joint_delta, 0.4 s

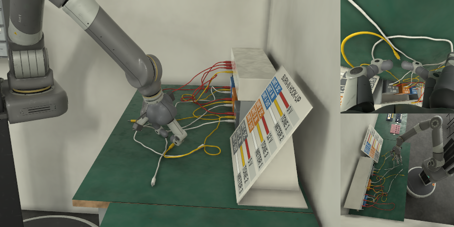R joints 97 37 46 117 -9 37 -173, 417 -350 37, 40 20 -89, -28 96 9, 19, tips 0 -22 158, 30 125 157, 0 20 160, -30 121 160. Torso joints 677. Base. Camera -120 -1391 560, 43 83 -35, 89 -46 0

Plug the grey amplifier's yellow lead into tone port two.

R508540515499443475552499t500500500m500500500r500504496 T501 B500500500
